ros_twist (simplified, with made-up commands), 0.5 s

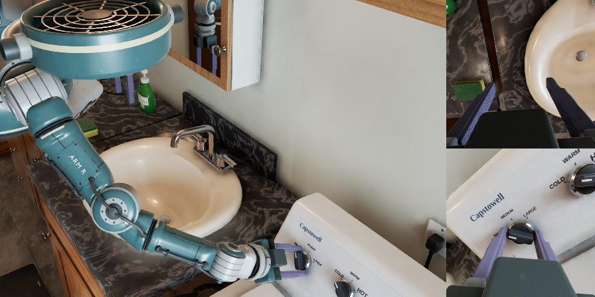R 413 -499 1021, 86 1 -51, -33 -75 -57, 41. L 397 295 1101, 0 0 -100, 0 -100 0, 80. Camera -161 -1009 1799, 49 68 -55, 81 -58 1

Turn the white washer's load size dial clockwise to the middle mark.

right_twist: {linear: {x: 0.001, y: -0.001, z: 0.001}, angular: {x: 0.95, y: 0.00, z: -0.56}}
right_gripper: {position: 0.031}
left_twist: {linear: {x: 0.000, y: 0.000, z: 0.000}, angular: {x: 0.00, y: 0.00, z: 0.00}}
left_gripper: {position: 0.080}
